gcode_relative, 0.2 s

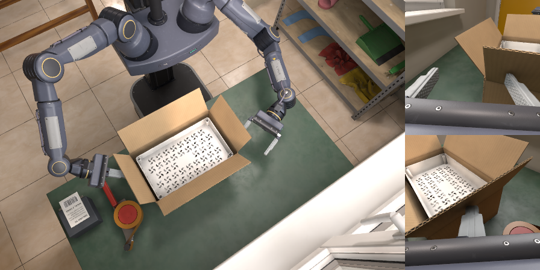R 544 -447 971, 51 73 -46, 82 -57 0, 0. L 683 25 964, 34 -92 -18, -94 -33 -9, 110. Base. Camera 894 -369 2074, -29 21 -94, 53 85 3

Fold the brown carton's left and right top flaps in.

T1 G91 G1 X0.2 Y20.5 Z9.8 A-2.2 B2.0 C-0.2 S0.0
T2 G91 G1 X0.3 Y-15.9 Z8.6
